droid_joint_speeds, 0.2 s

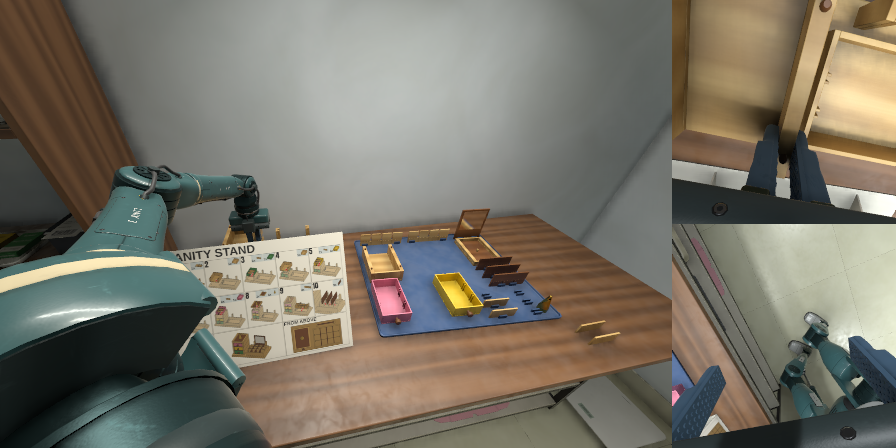R joints -19 130 35 113 -51 85 90, 370 -278 420, -1 -1 -100, -76 -65 1, 110. L joints 89 71 -120 48 -68 68 -158, 406 660 121, 0 -1 -100, 76 -65 0, 11. Torso joints 456. Base. Head 40 34. Camera 97 57 623, 63 53 -56, 64 -77 0

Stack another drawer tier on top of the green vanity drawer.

[0.00, 0.00, 0.00, 0.00, 0.00, 0.00, 0.00, 0.00, -0.01, 0.01, 0.00, 0.03, -0.01, -0.04, 0.02, 1.00, 0.000, 0.000, 0.000, 0.00, 0.00, 0.00]
